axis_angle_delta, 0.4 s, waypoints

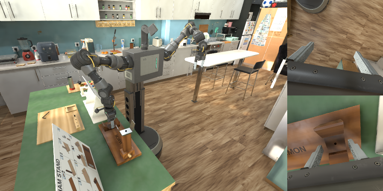R 283 -502 917, 0 0 -100, -99 14 0, 68. L 345 453 1190, 0 0 -100, 0 100 0, 110. Base. Camera 1117 -860 1638, -68 55 -48, 62 78 1

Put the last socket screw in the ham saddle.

right position: -1.0 -2.7 6.3; rotation: -0.08 -0.20 -0.98 0.5; gripper: 2.8
left position: 0.0 0.1 0.0
base: 0.0 0.0 0.0
